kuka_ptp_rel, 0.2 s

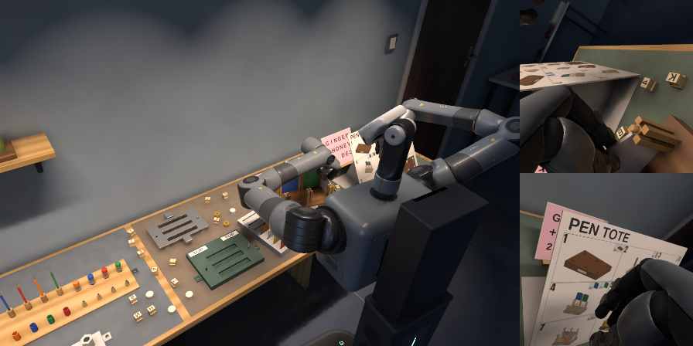R joints 58 133 -56 128 -92 59 -120, 419 -400 242, -1 0 -100, 82 -57 -1, 15, tips 17 31 124, 25 63 125, 6 62 125, -13 41 66. L joints 73 17 -69 88 72 -51 -25, 521 -230 110, 29 -8 -95, 22 98 -2, 0, tips 17 -38 123, 24 -53 125, 6 -52 124, -14 -43 57. Torso joints 572. Base. Camera -445 654 1012, 71 -41 -57, -48 -88 2

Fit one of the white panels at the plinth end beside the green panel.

R: PTP_REL {A1 -0.02, A2 -0.06, A3 0.01, A4 -0.04, A5 -0.02, A6 0.02, A7 0.00}
R: GRIP(15.2)
L: PTP_REL {A1 -0.38, A2 -0.26, A3 -0.33, A4 -0.44, A5 -0.25, A6 0.42, A7 -0.27}
